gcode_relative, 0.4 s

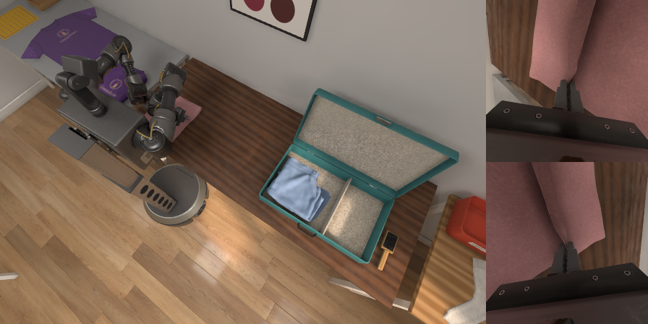R 409 -35 31, 58 1 -82, 81 -10 57, 4. L 417 198 31, 57 -10 -81, -82 2 -58, 4. Base. Camera -114 -833 1261, 33 23 -92, 51 -86 -3

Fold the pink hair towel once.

T1 G91 G1 X0.3 Y-1.0 Z0.9 A0.0 B1.9 C0.5 S19.0
T2 G91 G1 X1.5 Y-0.3 Z0.5 A0.3 B1.9 C0.0 S19.1
